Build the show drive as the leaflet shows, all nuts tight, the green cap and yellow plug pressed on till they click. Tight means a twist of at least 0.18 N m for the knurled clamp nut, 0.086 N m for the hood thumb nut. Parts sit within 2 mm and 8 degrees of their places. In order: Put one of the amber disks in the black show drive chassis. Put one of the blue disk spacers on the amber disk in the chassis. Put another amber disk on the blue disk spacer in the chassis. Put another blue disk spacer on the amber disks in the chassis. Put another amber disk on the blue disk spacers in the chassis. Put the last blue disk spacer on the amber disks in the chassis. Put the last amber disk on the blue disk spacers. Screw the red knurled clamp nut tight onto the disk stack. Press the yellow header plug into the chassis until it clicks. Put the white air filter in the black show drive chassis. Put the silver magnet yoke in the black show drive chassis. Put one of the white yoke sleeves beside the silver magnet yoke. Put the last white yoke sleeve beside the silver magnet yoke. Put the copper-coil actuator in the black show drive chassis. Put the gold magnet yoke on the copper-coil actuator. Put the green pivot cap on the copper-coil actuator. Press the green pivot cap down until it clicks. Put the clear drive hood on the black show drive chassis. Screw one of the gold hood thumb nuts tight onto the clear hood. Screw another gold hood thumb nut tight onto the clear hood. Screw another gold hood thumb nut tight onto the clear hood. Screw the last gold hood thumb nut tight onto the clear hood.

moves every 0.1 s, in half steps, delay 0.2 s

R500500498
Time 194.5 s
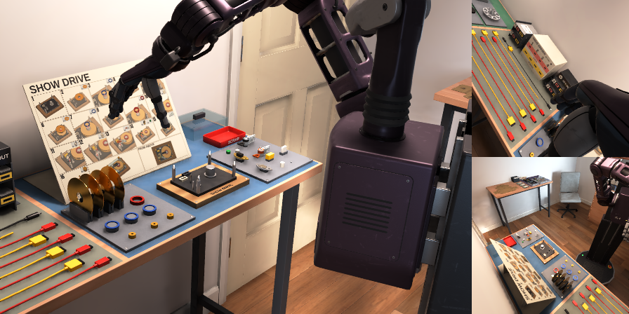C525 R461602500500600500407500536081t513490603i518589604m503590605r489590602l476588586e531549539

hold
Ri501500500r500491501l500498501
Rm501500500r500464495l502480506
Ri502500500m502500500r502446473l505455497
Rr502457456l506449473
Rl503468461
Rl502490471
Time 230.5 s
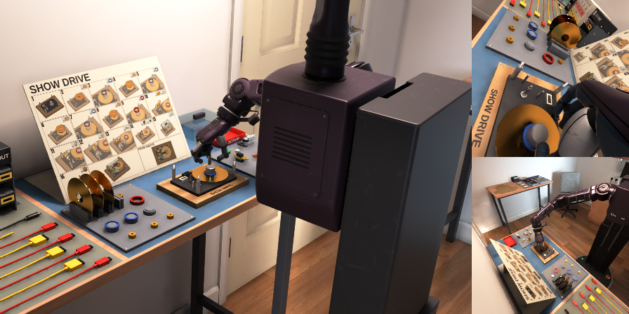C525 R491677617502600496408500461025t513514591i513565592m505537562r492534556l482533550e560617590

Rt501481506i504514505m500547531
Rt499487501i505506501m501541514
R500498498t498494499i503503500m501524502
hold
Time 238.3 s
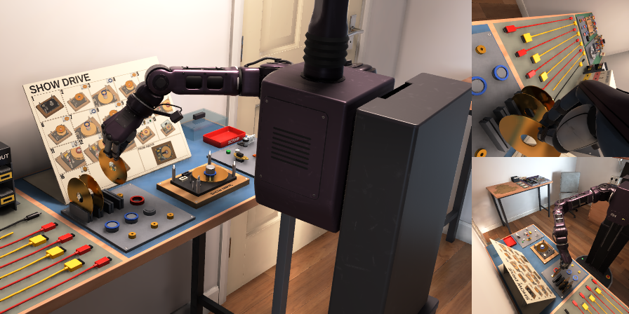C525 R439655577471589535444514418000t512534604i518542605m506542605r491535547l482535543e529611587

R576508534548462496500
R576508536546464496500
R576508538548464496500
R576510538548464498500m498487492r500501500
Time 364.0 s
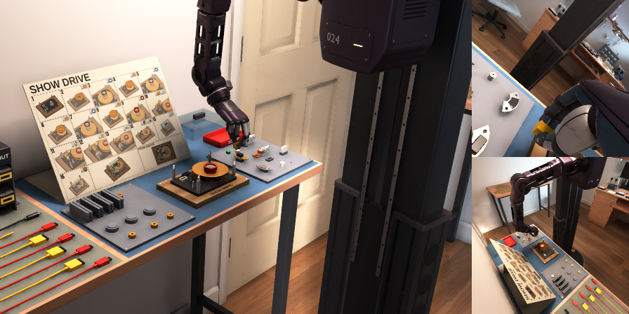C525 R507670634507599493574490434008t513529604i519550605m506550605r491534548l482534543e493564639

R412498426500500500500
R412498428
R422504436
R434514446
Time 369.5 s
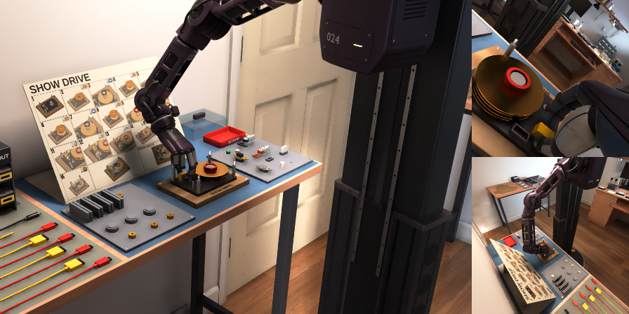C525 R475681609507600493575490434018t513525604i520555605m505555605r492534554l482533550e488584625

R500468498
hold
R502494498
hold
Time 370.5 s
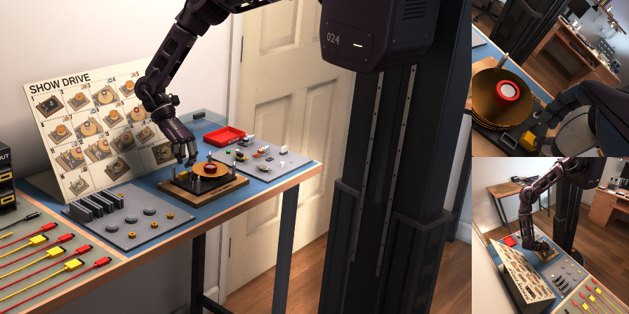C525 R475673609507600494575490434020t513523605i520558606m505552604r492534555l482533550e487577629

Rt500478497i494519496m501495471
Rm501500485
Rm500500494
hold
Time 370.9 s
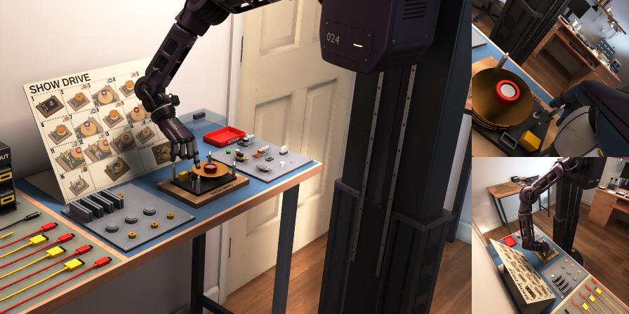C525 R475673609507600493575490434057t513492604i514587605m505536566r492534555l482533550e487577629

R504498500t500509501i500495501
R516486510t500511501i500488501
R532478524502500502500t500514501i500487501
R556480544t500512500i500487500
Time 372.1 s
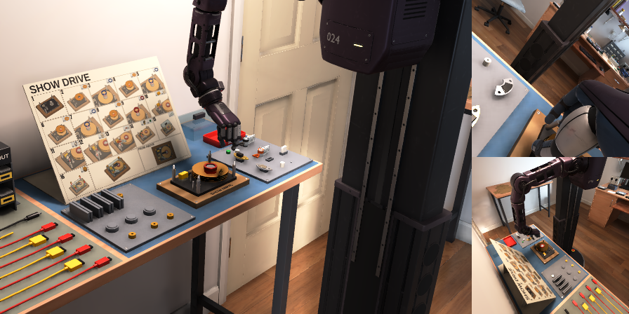C525 R507670636503600496576495435012t512521605i513556605m505536563r492534555l482533550e493563639

R588500568502500502500t501516495i502484495m500500498r500500499l500500498
R590500570502500504500t501506498i501494498m500501499r500499500l500500499
R588498568t501515495i502487495m500500498r500500498l500500498
R586498566504498502500t500498501i500503501m500500501r500500501l501500501
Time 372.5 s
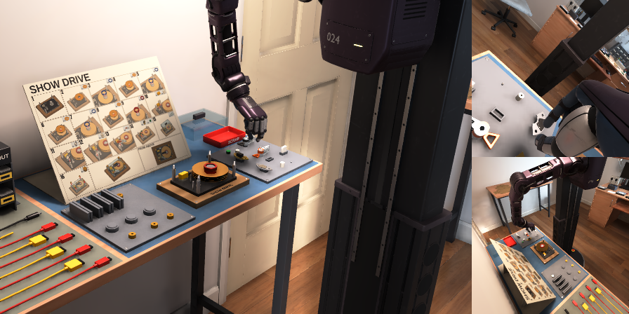C525 R523670649502600498576497435000t513530602i514546603m505536562r492534555l482533549e496565641

R578500560504498502500t501506498i501494498m500500499r500500499l501500499
R556510542t499492503i498510503m500500501r500500501l500500501
R536518524i498509503r500500501l500500501
R516516508
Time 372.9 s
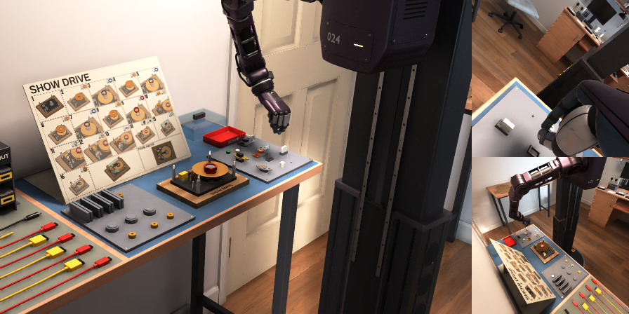C525 R540671663500600499576499435000t513533602i514544603m505536561r492534554l482533549e506571644

hold
hold
Ri500501500
hold
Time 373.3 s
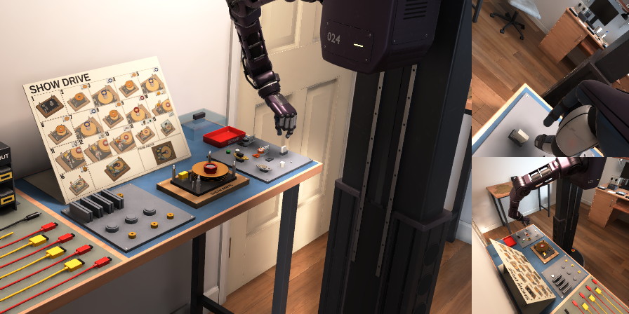C525 R542673665500600499576500435006t512526605i513552605m505536562r492534555l482533550e509574645

hold
hold
R496498496
hold
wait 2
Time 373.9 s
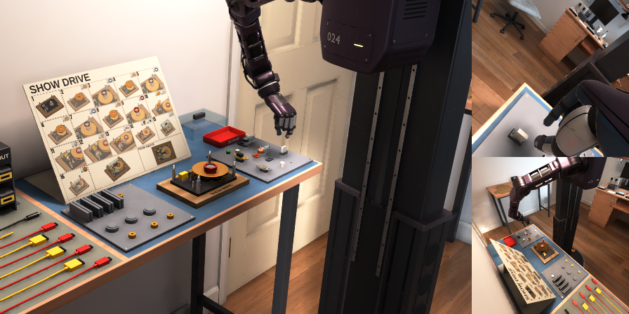C525 R542673665500600500576500435006t512526605i513553605m505536562r492534555l482533550e508574645

R506518502500502502500
R508536506
R508542506500502500500
R504532504
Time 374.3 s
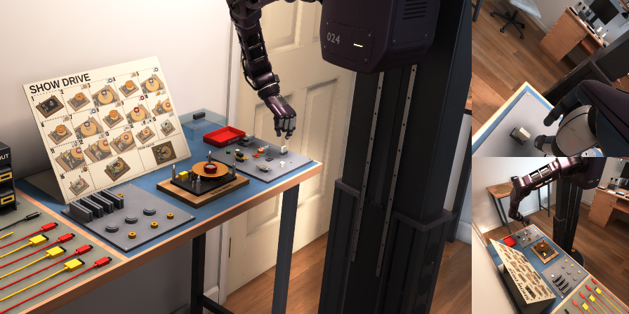C525 R543676665500600499576500435006t512526605i513553605m505536562r492534555l482533550e509575645

R502526500
R500522496
R500514496
hold
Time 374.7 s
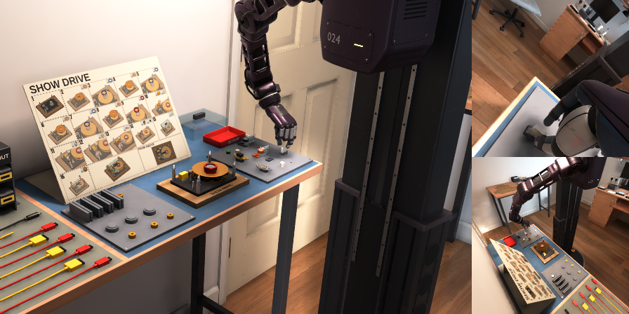C525 R543683666500600499575500434006t512526605i513553605m505536562r492534555l482533550e516583643

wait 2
Rt500506500i500496500
hold
Ri500495500
Rt501504499i501497499
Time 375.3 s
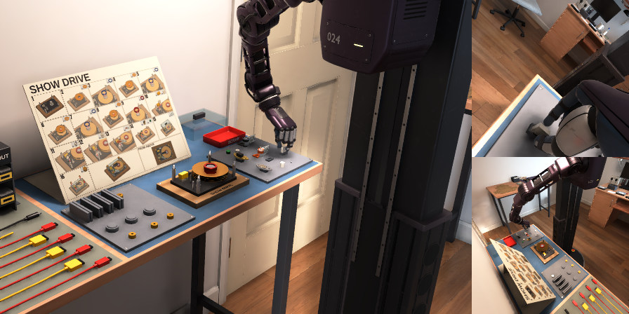C525 R543684666500600499575500434003t512528605i513551605m505536562r492534555l482533550e517586642

Rt501508497i501492497m500500498r500500498l500500499
Rt501512496i502489496m500500497l501500498
Ri502489496r500500497
Rm500500497l501500498
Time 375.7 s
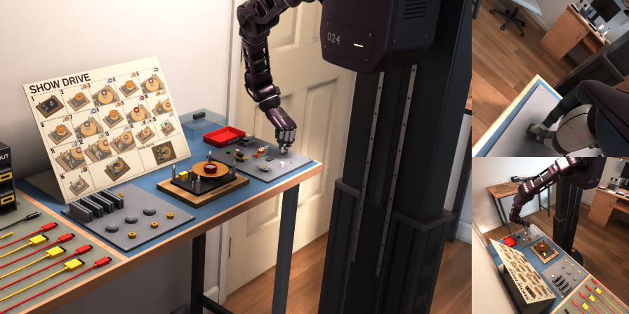C525 R543684666500600499575500434000t513532604i514548605m505536562r492534555l482533550e517586642

Rr500500498l501500498
Rm500500497r500500498l500500498
Rr500500498l500500498
R500496498
R500484496m500500498r500500498l500500498
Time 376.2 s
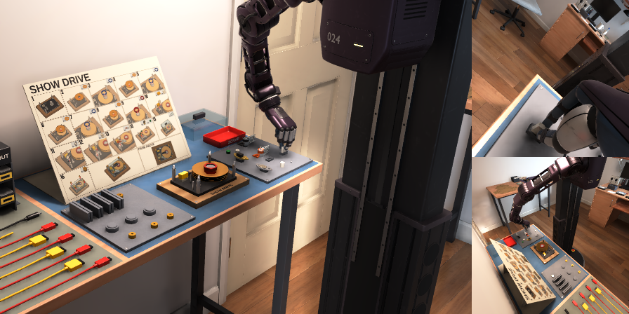C525 R543684666500600499575500434000t513533604i514547605m505537557r492534551l483533546e517585642

R500468496
R498446496
R492432492m500501498r500501498l500501499
R468440474
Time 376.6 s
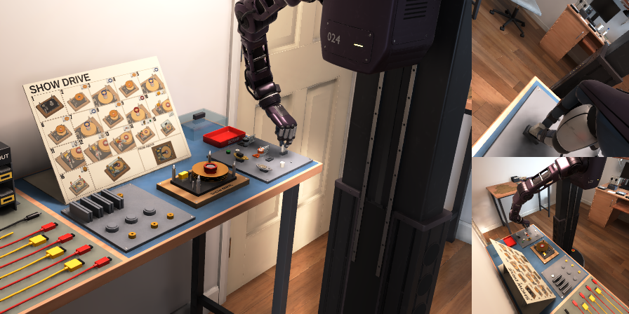C525 R544680666500600499575500434000t512533604i514547605m505537555r492534549l482533544e513579644

R440456452500502500500
R420476438
R410490432
R410498430
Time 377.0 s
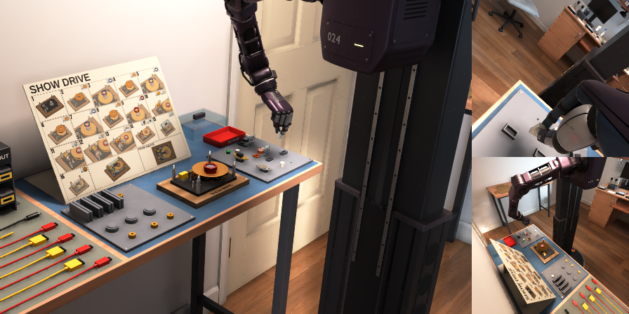C525 R538670662500600500575500434000t512533604i514547605m505538553r492535548l482534543e504569644

R412500432498502500500t502510496m500500499r499501499l500501499
R410500430
R410498430
R410498430500502500500
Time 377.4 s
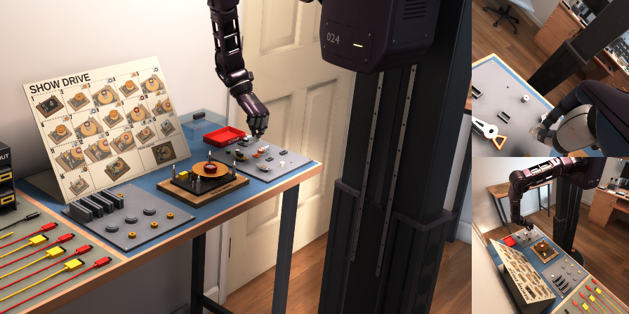C525 R520669648500600500575500434000t512533604i514547605m505538553r492535547l482534543e495562641

R410498432
R412500432498502500500
R412500432498502502500
R412500430
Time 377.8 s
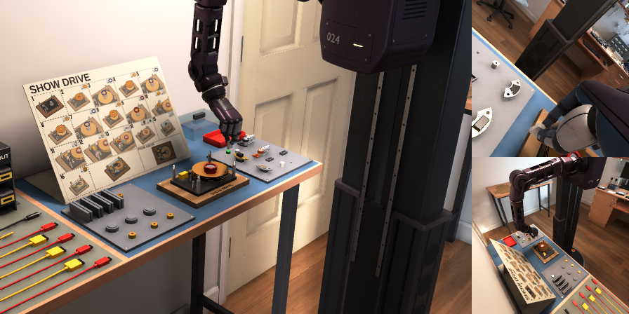C525 R501669635500600499574500433000t513533604i514547605m505538552r491535547l482535543e492560638

R416500434500502500500
R426508444
R442518454500502500500
R468530472
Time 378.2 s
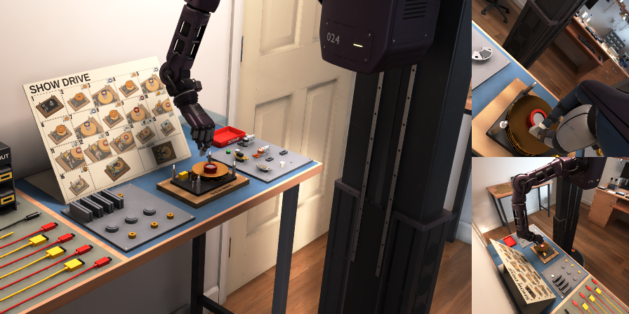C525 R481669620499600498573499432000t513533604i514547605m505538552r491535547l482535543e490566635

R488536488
R500528496
hold
hold
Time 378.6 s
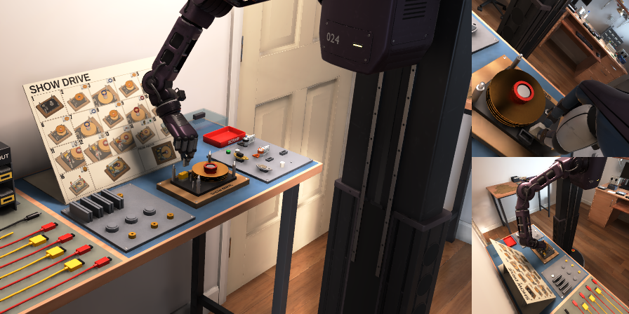C525 R475675615500600498573499432000t513533604i514547605m505538552r491535547l482535543e490575632

hold
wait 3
R502498500
hold
hold
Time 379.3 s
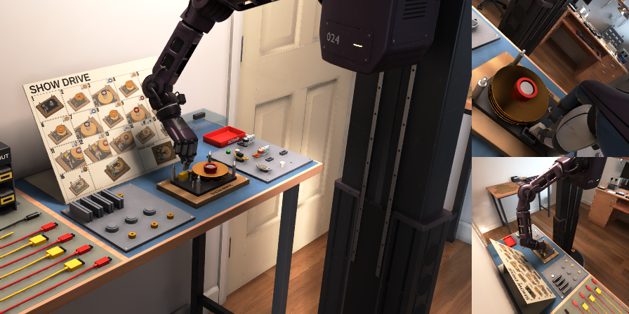C525 R475676615499600498573499432000t513533604i514547605m505538552r491535547l482535543e490575632

hold
R500508496502496498500
R500514496504494494500
R500516494
R502514496500498498500t503510496r500501500
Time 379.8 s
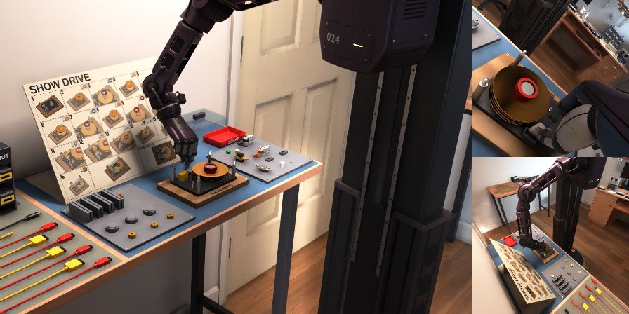C525 R475677615500600499574499433000t513533604i514547605m505538552r491535547l482535543e490577631

R502508498
hold
hold
hold
